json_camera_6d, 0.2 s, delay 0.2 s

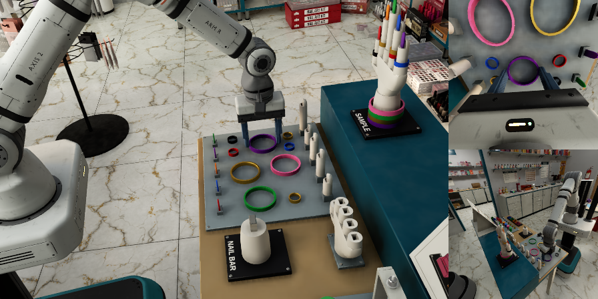R 95 -25 1063, 12 79 60, -99 13 2, 67. Camera 649, -12 -79 -60
{"arm": {"position": [0.095, -0.025, 1.063], "rotation": [0.063, 0.601, -0.797, -0.991, 0.130, 0.020], "gripper": 0.067}}

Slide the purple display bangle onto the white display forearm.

{"arm": {"position": [0.086, -0.018, 1.000], "rotation": [0.063, 0.601, -0.797, -0.991, 0.130, 0.020], "gripper": 0.063}}
